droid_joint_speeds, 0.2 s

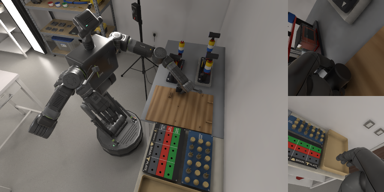R joints 98 64 -47 115 -95 110 -134, 382 -307 449, 0 0 -100, 100 0 0, 96, tips 15 -12 123, 21 106 124, 4 106 125, -13 107 122, -28 104 102. L joints 77 19 -102 38 74 -104 122, 525 325 29, -27 -8 -96, 29 -96 0, 12, tips 16 -31 123, 25 -58 125, 11 -59 125, -10 -40 63, -21 -39 56. Torso joints 380. Base. Camera 791 -557 1126, -36 49 -79, 84 54 -5

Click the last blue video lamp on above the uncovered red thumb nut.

[0.00, 0.00, 0.00, -0.01, 0.00, 0.00, 0.00, 0.00, 0.000, 0.000, 0.000, 0.000, 0.000, 0.000, 0.000, 0.000, 0.000, 0.000, 0.000, 0.000, 0.000, 0.000, 0.000, 0.00, -0.01, 0.00, -0.03, 0.00, 0.01, -0.02, 1.00, 0.000, 0.000, 0.000, 0.000, 0.000, 0.000, -0.002, 0.006, -0.003, 0.000, -0.001, -0.006, -0.002, 0.000, -0.006, 0.000, 0.000, 0.000, 0.00]
